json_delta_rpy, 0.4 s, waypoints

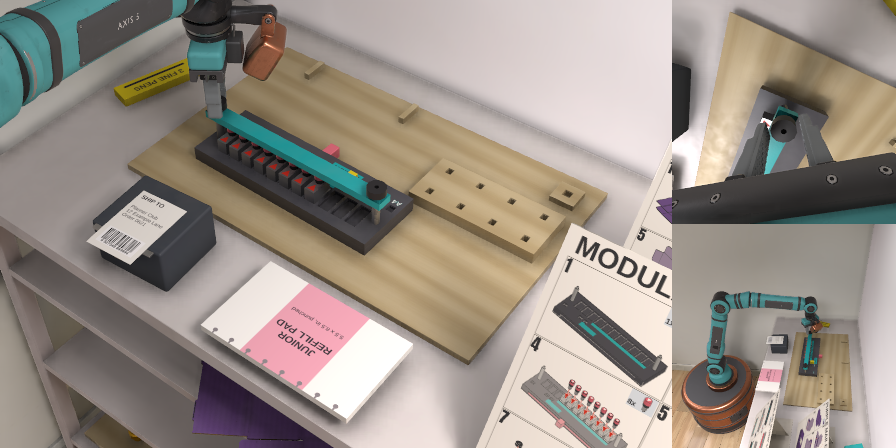R 796 58 923, -1 0 -100, 86 51 -1, 35. Camera -62 -721 1820, 59 39 -71, 55 -84 -1

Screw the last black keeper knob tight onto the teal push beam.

{"arm": {"position": {"x": -0.1, "y": -0.4, "z": 0.2}, "rotation": {"roll": 0.3, "pitch": -0.2, "yaw": 57.4}}}
